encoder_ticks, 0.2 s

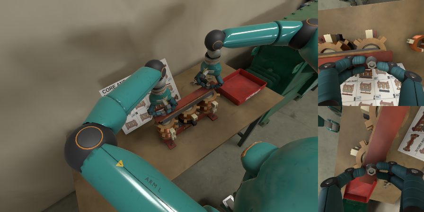R joints 103 55 -71 94 97 -93 39, 511 -138 229, 1 -1 -100, 93 38 1, 22, tips 0 -20 130, 12 19 131, -12 19 131. L joints 119 54 -95 91 109 -80 -40, 514 123 229, 0 1 -100, 16 99 1, 22, tips 0 20 129, 12 -19 131, -12 -19 130. Torso joints 451. Base. Camera 153 271 755, 60 -22 -77, -52 -84 -16
3221,2676,1237,3115,3148,989,2497,22,0,-20,130,12,19,131,-12,19,131,3401,2661,972,3087,3292,1139,1588,22,0,20,129,12,-19,131,-12,-19,130,451,0,0,2048

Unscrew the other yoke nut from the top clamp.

3225,2676,1230,3116,3148,992,2816,22,0,-21,129,12,20,130,-12,18,131,3381,2659,1001,3084,3275,1120,1281,23,0,20,129,12,-19,131,-12,-19,130,451,0,0,2048
